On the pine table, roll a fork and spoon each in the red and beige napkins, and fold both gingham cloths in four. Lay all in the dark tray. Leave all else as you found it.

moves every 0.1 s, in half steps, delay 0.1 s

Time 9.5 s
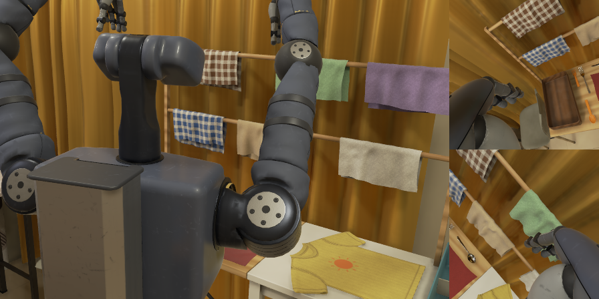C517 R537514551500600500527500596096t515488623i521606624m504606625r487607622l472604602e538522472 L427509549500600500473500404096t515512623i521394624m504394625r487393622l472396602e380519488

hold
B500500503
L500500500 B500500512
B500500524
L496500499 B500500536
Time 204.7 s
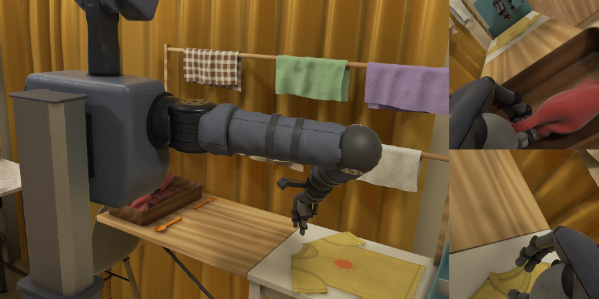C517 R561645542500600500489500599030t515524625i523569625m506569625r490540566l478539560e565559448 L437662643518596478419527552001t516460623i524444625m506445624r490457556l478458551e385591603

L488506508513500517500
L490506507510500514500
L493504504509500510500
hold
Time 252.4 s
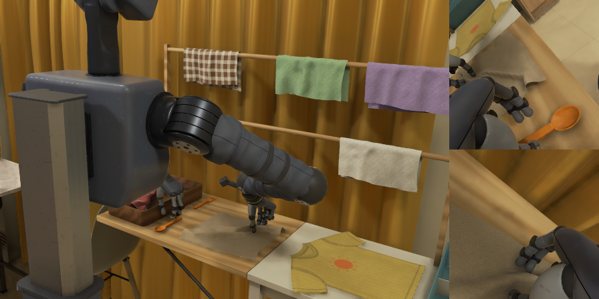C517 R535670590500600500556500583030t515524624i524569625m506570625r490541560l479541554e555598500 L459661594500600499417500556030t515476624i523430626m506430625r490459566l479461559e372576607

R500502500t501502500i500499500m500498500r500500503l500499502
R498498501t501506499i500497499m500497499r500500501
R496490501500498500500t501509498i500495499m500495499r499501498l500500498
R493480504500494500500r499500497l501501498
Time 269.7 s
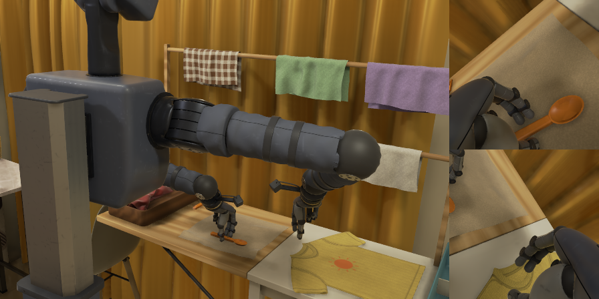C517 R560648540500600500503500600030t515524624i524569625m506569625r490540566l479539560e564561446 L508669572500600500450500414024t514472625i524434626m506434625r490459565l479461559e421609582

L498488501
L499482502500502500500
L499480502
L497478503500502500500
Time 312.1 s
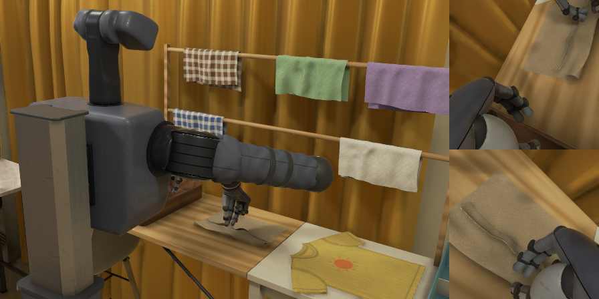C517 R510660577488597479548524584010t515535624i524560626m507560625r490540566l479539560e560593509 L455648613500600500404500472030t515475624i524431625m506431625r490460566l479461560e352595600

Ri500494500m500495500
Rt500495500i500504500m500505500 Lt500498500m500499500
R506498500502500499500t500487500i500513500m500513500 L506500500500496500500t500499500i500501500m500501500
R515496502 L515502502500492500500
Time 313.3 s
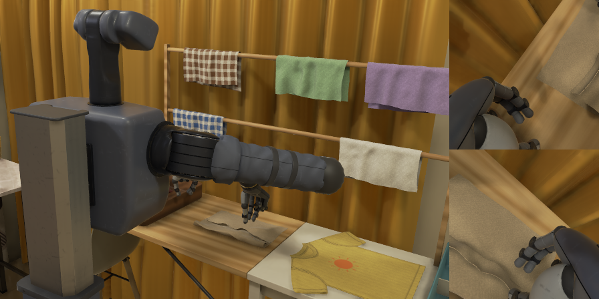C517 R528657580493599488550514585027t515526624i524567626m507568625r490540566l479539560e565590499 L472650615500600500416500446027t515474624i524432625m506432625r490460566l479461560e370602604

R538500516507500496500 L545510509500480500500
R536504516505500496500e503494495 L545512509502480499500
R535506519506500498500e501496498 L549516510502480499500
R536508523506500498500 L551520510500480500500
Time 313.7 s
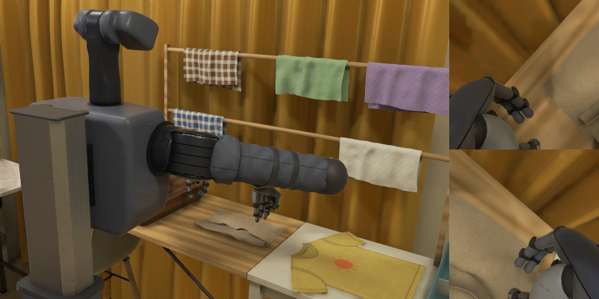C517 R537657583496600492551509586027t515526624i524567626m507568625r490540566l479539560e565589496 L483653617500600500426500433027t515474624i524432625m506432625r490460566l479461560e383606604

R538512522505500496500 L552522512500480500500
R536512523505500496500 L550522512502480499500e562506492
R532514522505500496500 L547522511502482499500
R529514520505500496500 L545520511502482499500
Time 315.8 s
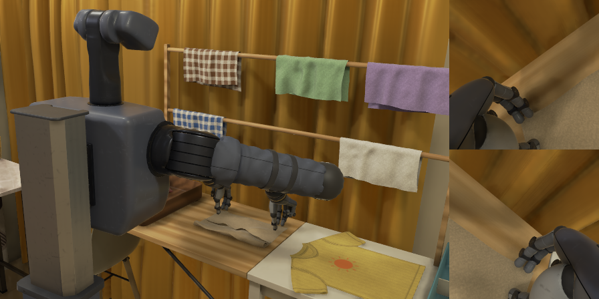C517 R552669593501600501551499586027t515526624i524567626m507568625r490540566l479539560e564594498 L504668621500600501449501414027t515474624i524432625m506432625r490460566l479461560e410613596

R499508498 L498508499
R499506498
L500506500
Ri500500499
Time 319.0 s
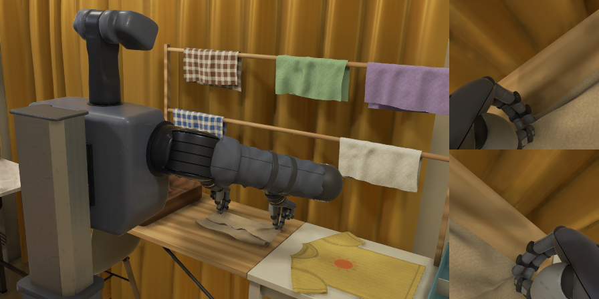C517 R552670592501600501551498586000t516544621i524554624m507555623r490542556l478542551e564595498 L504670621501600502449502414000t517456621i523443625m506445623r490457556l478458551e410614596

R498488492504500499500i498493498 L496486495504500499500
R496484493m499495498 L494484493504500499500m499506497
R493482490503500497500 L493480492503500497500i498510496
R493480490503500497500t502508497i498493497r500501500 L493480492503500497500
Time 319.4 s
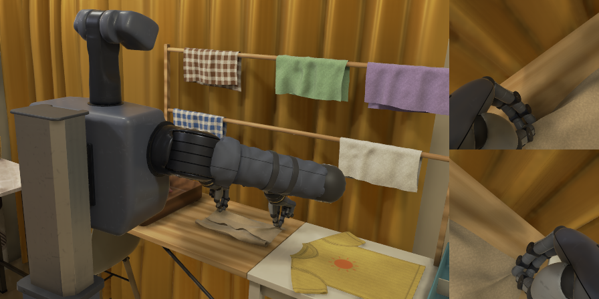C517 R551667591502600504551496586000t516548620i524553624m506552622r490542556l478542551e565594496 L503667619502600504449505414000t517456622i523443625m506445623r490457556l478458551e408614596

R492480488504500499500t499491505i500499501m501502503r500498510l501497509 L493482490503500497500
R491480484506500498500t499493505i500498501m501501503 L490482486506500498500t501487495e488492508
R488480481505500496500t500495504i500497501m501499503 L486480481506500498500
R484476474507500496500t500499500i500499499m499500500l500500502 L485476477505500496500
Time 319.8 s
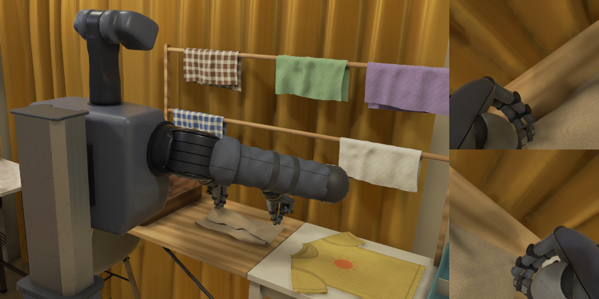C517 R549663588504600508551491586000t515542624i524553626m507554625r490540565l479539559e566593492 L501663617504600508449509414000t517456622i523443625m505446623r490457556l478458551e405613598

R481476472507500496500t501510497i499494498m499495498r500500499l500500499 L482478474507500496500
R488486483t502519492i498490496m499491495r500500497l500500497 L487488483m500506497
R496496495t502520492i497489496m500490495l501500497
Rt501509497i498494498m500495498r500500497l501501497
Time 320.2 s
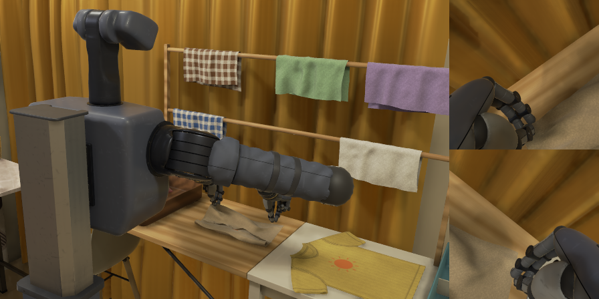C517 R546659583507599511550487585000t515545623i524550625m506551624r490540564l479539558e567592487 L498659613507599512450513415000t517455622i523442625m505446623r490457556l478458551e402613599

Rt500501500i499498500m500499500r500500497l501501497
Ri500499499m499500500
Rt501502499r500501497l500500498
Rt501502499r500501499l500501499
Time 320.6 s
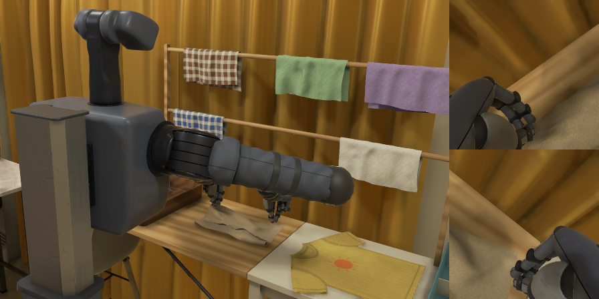C517 R547659583506599511550487585000t515543624i524550626m506551625r490540561l479540555e567592487 L498659613506599511450513415000t517455622i523442625m505446623r490457556l478458551e402613599

Rm500499500r500501500l500500501
Rt501504499l500500501
Rm500499500
hold
Rt501503499r500500501
Rl500500501
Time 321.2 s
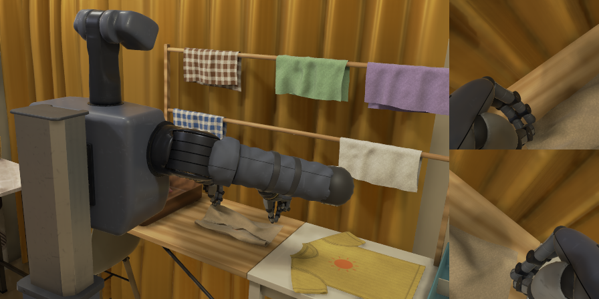C517 R547659583506599511550487585000t514542624i523549625m506551625r490541561l479540555e567592487 L498659613506599511450513415000t517455622i523442625m505446623r490457556l478458551e402613599

Ri501501500
Rt501503498m500499499
hold
Rr500499501
Rt500504499m500499500r499500500
hold
Rr500500499l500500499
hold
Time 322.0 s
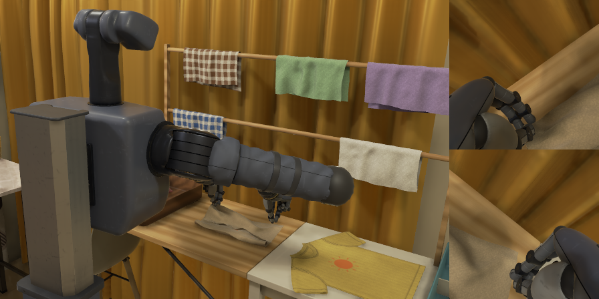C517 R547659583506599511550487585000t514541624i524548625m506550625r490541561l478540555e567592487 L498659613506599511450513415000t517455622i523442625m505446623r490457556l478458551e402613599

hold
Rl501500500
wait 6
Ri501502500
hold
Rt500502499i502506502
R499500504t500495500i502510502m501506501r500500501l500500501
R500502508498498501500t500484500i502518501m500514500r500499504l500499503
R504504513497496503500t499479500i500516499m500519501r500499505l500499504
R505504517497494503500i500516499m500516500
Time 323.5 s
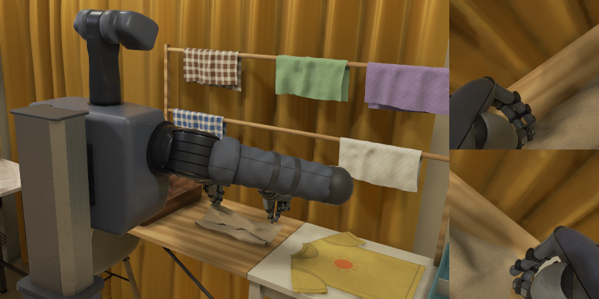C517 R547659584506599510550488586004t515537624i526556627m506556625r490541562l479540556e567592488 L498659613506599511450513415000t517455622i523442625m505446623r490457556l478458551e402613599

R506506521495492504500i499510499m500509500
R506510521492492502500t501498501i499505500
R506510521494494502500
R504508522497494503500
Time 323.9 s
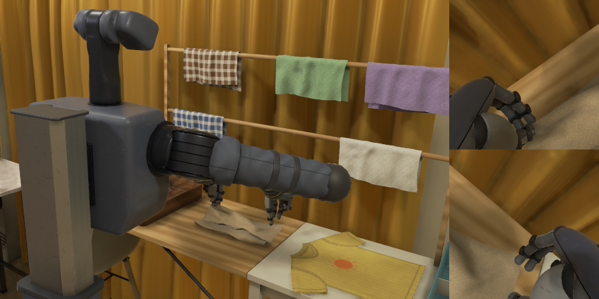C517 R548661588503600506546493589035t514521624i525572626m506571625r490540566l479539559e566592491 L498659613506599511450513415000t517455622i523442625m505446623r490457556l478458551e402613599

R505508517497494503500t500501500
R504510513496496501500t500501500i499500500
R503514511498496501500
R503518510498496501500
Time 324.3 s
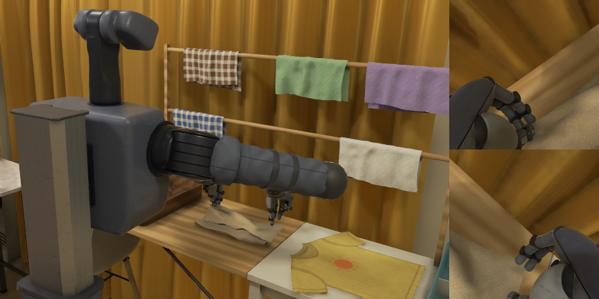C517 R549663592501600503542496591035t515522625i524572626m506571625r490540566l479539559e565592495 L498659613506599511450513415000t517455622i523442625m505446623r490457556l478458551e402613599

R500520508
R502520506500498500500
R502520506500498500500
R501520504498498501500
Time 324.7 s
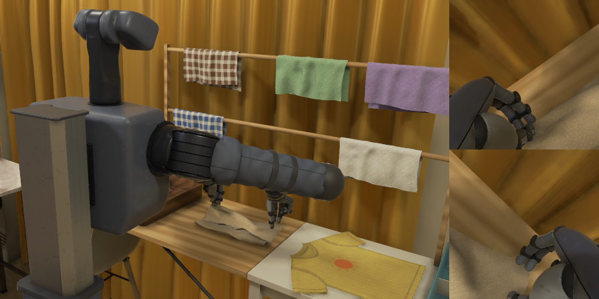C517 R550667594501600502540498592034t515522625i524572626m506571625r490540566l479539559e564594497 L498659613506599511450513415000t517455622i523442625m505446623r490457556l478458551e402613599

R501516502
R501508502
R500508500 L500500500
hold
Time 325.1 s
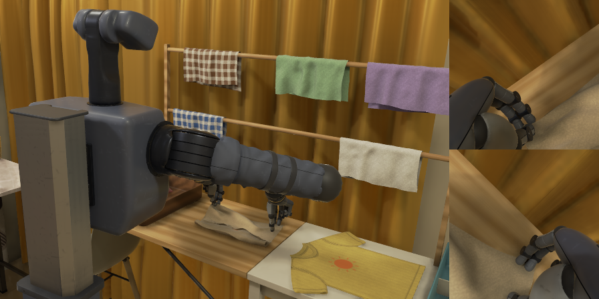C517 R550670595501600501539498592035t514521625i524572626m506571625r490540566l479539559e563595499 L498659613507599511450513415000t517455622i523442625m505446623r490457556l478458551e402613599

hold
Rt501503500i500497500m500498500
Rt501507499i500496499m500497499
Rt502515497i499492498m500494498r500501498l500500498
Rt502521494i499490497m500491497r500500497l501500497
Rt502515496i499493498m500494498
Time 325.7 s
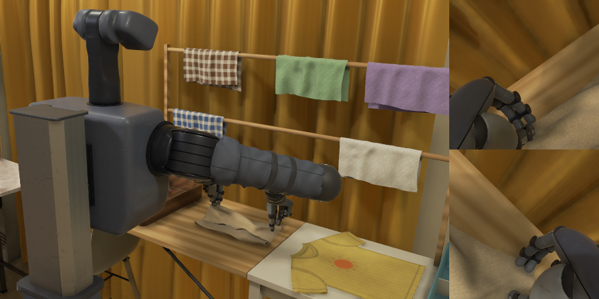C517 R550670595500600501539499592027t515526624i523567625m506568624r490540566l479539559e563595499 L498659613507599511450513415000t517455622i523442625m505446623r490457556l478458551e402613599

Rt500505499i500497500m500497500r500500497l501501497
Rt499485504i501509502m500508503r500500502l500500502
Ri502511503m500509503
Rt499489503i502510503m500505502r499501503l500500503
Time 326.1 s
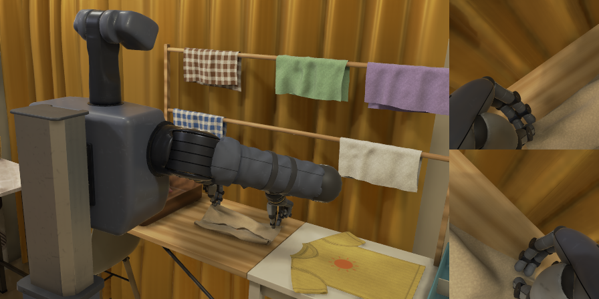C517 R550670595501600502539498592010t516537621i523561623m506564623r491540562l479540556e563596499 L498659613506599511450513415000t517455622i523442625m505446623r490457556l478458551e402613599

Rt499493502i501506502r499500502l500500502
Rt500498501i500502501
Rt500508499i499496499m500496499r500500499l500500499
Rt501516496i499492498m500493498r500500497l500500497
Rt502519494i499490497m500491497l501500497
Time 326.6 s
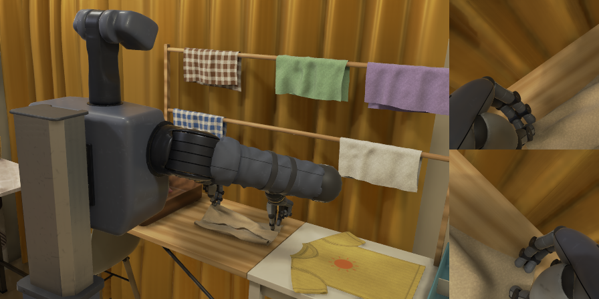C517 R550670595501600502539498592023t515530624i524567626m506568625r490540566l479539559e563595499 L498659613507599511450513415000t517455622i523442625m505446623r490457556l478458551e402613599

Rt502516494i499491497m500492497r500500497l501501497
Rt501509497r500500497
Ri500495499m500496499l501500498
Rr500500497l500500498
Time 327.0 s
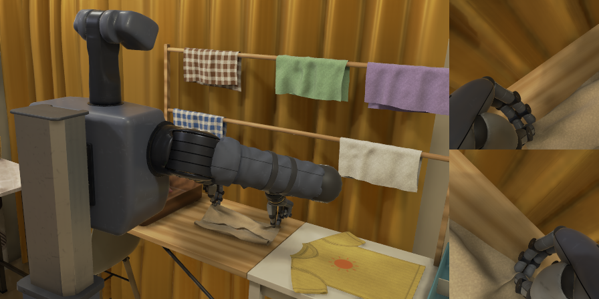C517 R550670595501600502539498592000t517545620i523559623m506560623r490540562l479540556e563596499 L498659613506599511450513415000t517455622i523442625m505446623r490457556l478458551e402613599

Rt500507498i499494499m499495499l500500498
Rt500508497i499493498m499494498r500501497l500500498
Rl500501498
Rt501509497i499492498m500493498r500501498
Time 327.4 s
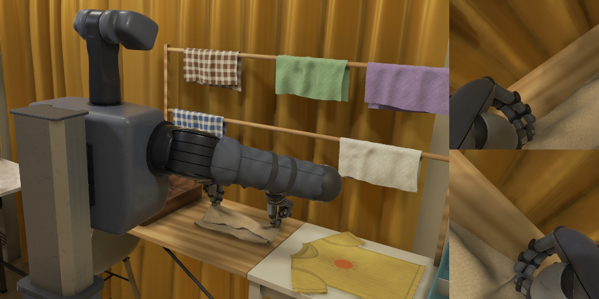C517 R550670595501600502539498592000t517545620i523559624m506560624r490540559l479540553e563596499 L498659613507599511450513415000t517455622i523442625m505446623r490457556l478458551e402613599

Rr500501498
Rm500493497l500501499
Rt500511496i499491498m500493497r500501499
Ri499491497r500501499
Rm500492497r500502499
Ri499491497
Rt500512495
hold
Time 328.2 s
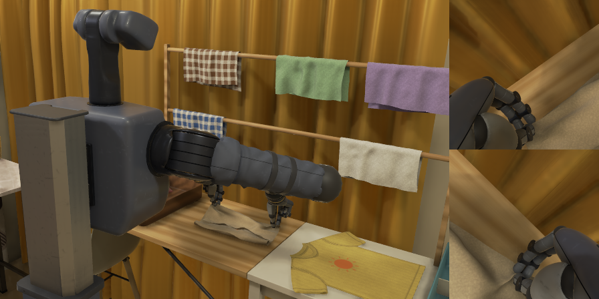C517 R550670595501600502539498592000t517545621i523558625m506559625r490543556l478542551e563595499 L498659613507599511450513415000t517455622i523442625m505446623r490457556l478458551e402613599

hold
hold
Rm499491496
hold
hold
Ri499490497
hold
hold
hold
Rt500513494
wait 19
R499502496500500500500
R498494492500502500500
R495486491502504499500e505490494
R495476489504506499500i498490496
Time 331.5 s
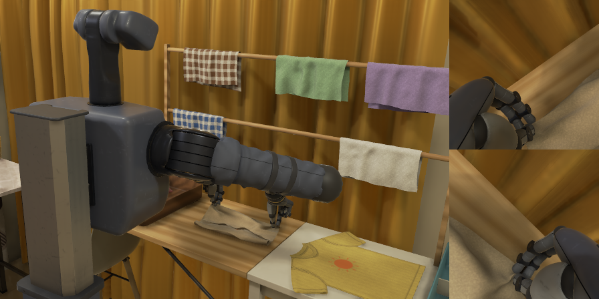C517 R550669594501600502540498592000t517544622i524558625m506558625r490543556l478542551e564595498 L498659613506599511450513415000t517455622i523442625m505446623r490457556l478458551e402613599

R490472482504506499500
R489472478503506497500
R488474474505506496500
R487476472507508496500
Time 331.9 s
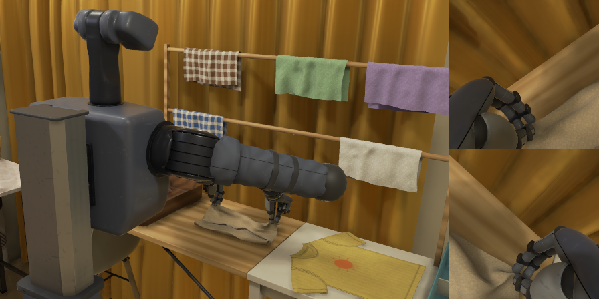C517 R548664591502600505544495590000t517544622i524558625m506558624r490543556l478542551e565593494 L498659613506599511450513415000t517455622i523442625m505446623r490457556l478458551e402613599

R487482472507508496500
R488488474506506498500
R489490478506504498500
R491494484505502496500
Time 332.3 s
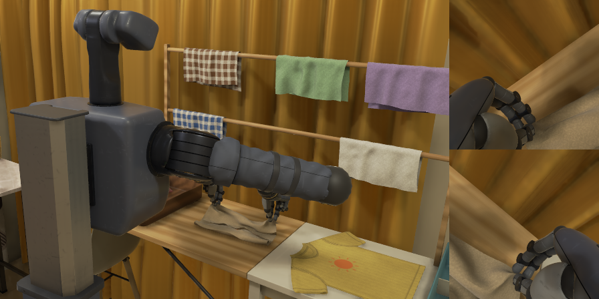C517 R545660585505599510548489587000t517544622i524558625m506558624r490543556l478542551e566593489 L498659613507599511450513415000t517455622i523442625m505446623r490457556l478458551e402613599

R495498491
hold
hold
hold
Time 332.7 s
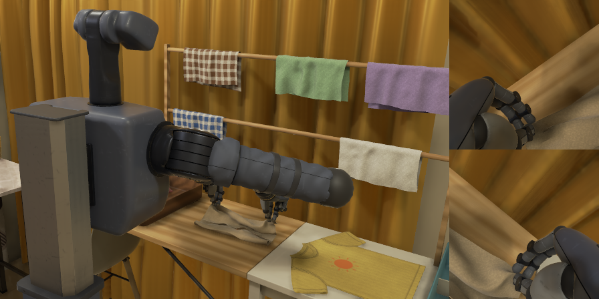C517 R545659583507599512549486586000t517544622i524558625m506558624r490543556l478542551e566593486 L498659613506599511450513415000t517455622i523442625m505446623r490457556l478458551e402613599

hold
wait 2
R493494492502502499500 L493494492504500499500
R488490481504502499500 L488488483505500496500
R485488471505502496500 L482486476505500496500
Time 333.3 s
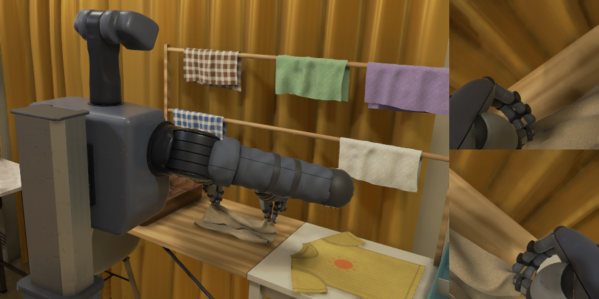C517 R544658582507599513549485586000t517544622i524558625m506558624r490543556l478542551e567593486 L498658612507599513450515415000t517455622i523442625m505446623r490457556l478458551e401614599

R481488466507502496500 L481488472507500496500
R480492468507502496500e502496480 L481492472507502496500
R481496472505502496500 L482496474507502496500
R484498474505502496500 L482498476507502496500
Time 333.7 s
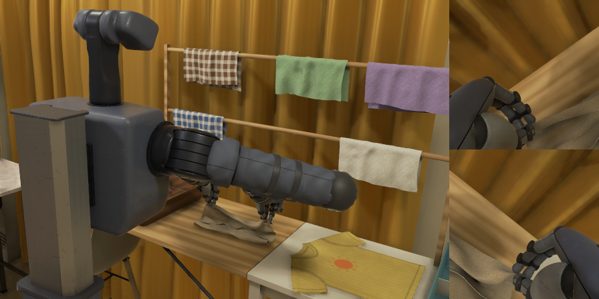C517 R540656575511598518550479584000t517544622i524558625m506558624r490543556l478542551e567593481 L494656606511598518450521416000t517455622i523442625m505446623r490457556l478458551e398615598

R482500474507502496500 L484500474505502496500
R482500474507502496500 L484500474505500496500e489504499
R484500474505502496500 L482500474508500498500
R484504474505502496500 L482502476508502498500
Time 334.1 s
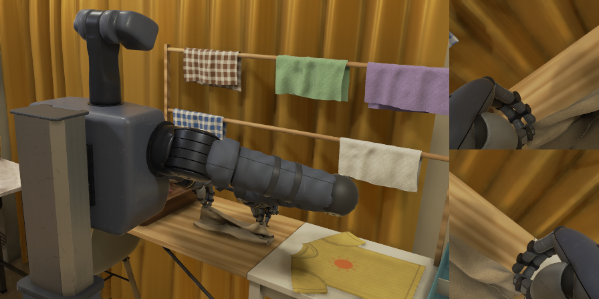C517 R536655569514596523551473582000t517544622i524558625m506558624r490543556l478542551e567594478 L490655600514596523450527418000t517455622i523442625m505446623r490457556l478458551e395617598

R484508476507502496500 L484508476505502496500
R484512476507500496500 L484512476505502496500
R484516476505500496500 L484516476507502496500
R485516477505502496500 L485516477507502496500
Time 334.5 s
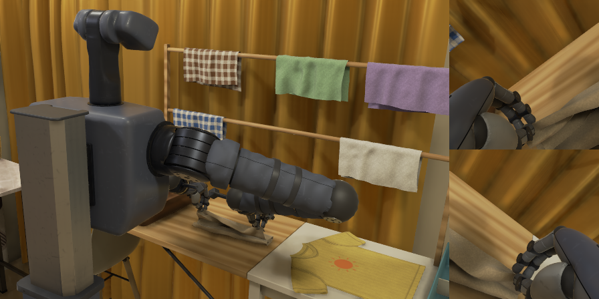C517 R533657564517595527550468580000t517544622i524558625m506558624r490543556l478542551e566597474 L486657595517595527449532420000t517455622i523442625m505446623r490457556l478458551e392619596

R486518481505502496500 L485518479505502496500
R486520481505502496500 L486518481505502496500
R488520481505502496500 L488520481505502496500e492508494
R488520483505502496500 L488520483503502497500
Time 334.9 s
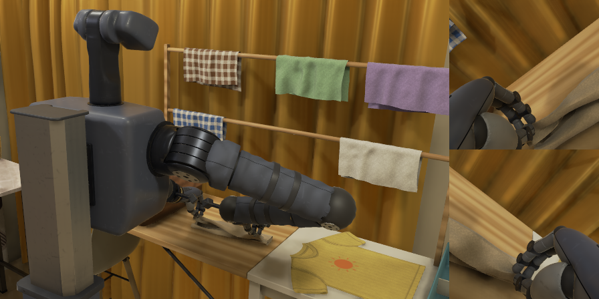C517 R530661560520593531551463578000t517544622i524558625m506558624r490543556l478542551e565600473 L483661591520593531449537422000t517455622i523442625m505446623r490457556l478458551e389623594

R491520484505502496500 L489518485503502497500
R492516486 L492516488504500499500
R493510492502500499500 L493512492504500499500
R497506497
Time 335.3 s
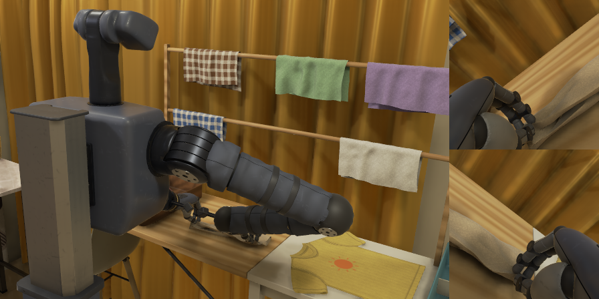C517 R528665556522592534551460576000t517546621i523554624m506556624r490543556l478542551e564604472 L482665588522592534449540424000t517455622i523442625m505446623r490457556l478458551e387625592

hold
L500500500
hold
Rt501511496i499495498
R498500499498500501500t500505498i499498499m500497498r499499502l500499501 L499500498498500501500t500493497i499507498m501502499r500501502l500501501
R497502497495500504500t499494502i500504501m500502501r500497506l500499503e502494508 L497502497495500504500t499505500i500500499m501496501r500501504l501501503
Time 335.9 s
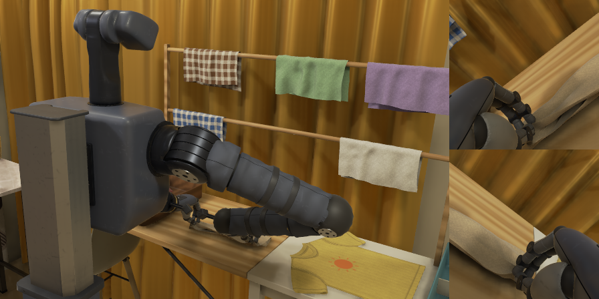C517 R528666556522592534551460576000t517547621i523554624m506557624r490543556l478542551e563604472 L481666587522591534449541424000t517455622i523442625m505446623r490457556l478458551e387625592

R497506497492500507500t498486503i501508501m500505501r500498507l501498507 L497502497491500505500t498512502i500496500m501492502r500504507l501502507
R499508496488500508500t499484503i500507501r500499505l501499505 L497502497490500507500t498513502r500502508l500502505
R499506498481500512500t499484502i500510501m500509501r500500502 L496502495486500510500t499516502i501490501m500489501l500501503
R499506498476500516500t500490501r500500502l500500502 L499500496481500512500t500510501l500500502
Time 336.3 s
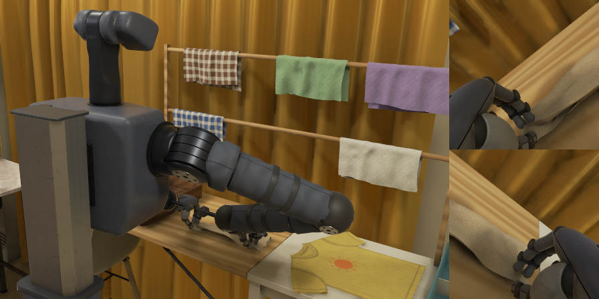C517 R527667555517595526553469579013t515534624i524561625m506561625r490541563l479540557e564603473 L480666586518595527448533421013t515466624i523439625m506439625r490460564l478461557e387625592

R500506500474500516500r500500502 L497500497476500516500m500495500e507484510
R500504500474500516500t500497500i500502500m500503500r500500502 L497500497474500518500t500503500i500497500m500497500r500500501
R496502493476500518500t500495500i500505500m500506500r500500502l500500501 L495500491474500518500t500505500i500495500m500495500l500500502
R490498486479500515500t500495500i500505500 L492500486476500516500
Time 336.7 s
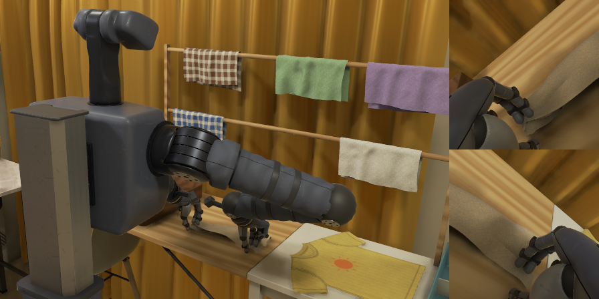C517 R526669554505600507555492583026t515526624i524567625m506568625r490541565l478540559e565599475 L479667585506599509445511417028t515474624i524432625m506432625r490460566l478461558e389623594

R488498481483500512500r500499501 L488500483479500515500
R485498477486500508500l501499501 L485500479483500512500
R484500476490500507500 L485502479488500508500
R482500476495500504500 L485504479493500504500e498498501
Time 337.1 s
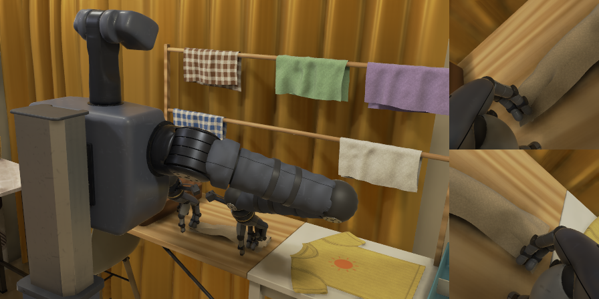C517 R523668549496600495555507583036t515522624i524572625m506573625r490540566l479539560e566597475 L476667580496600494445493417036t515478624i524428625m506428625r490460566l478461560e390622594

R482500476496500501500 L485502477497500503500
R485500477496500501500 L485502479
R488500483 L488504483498500501500
R492496488 L492500488
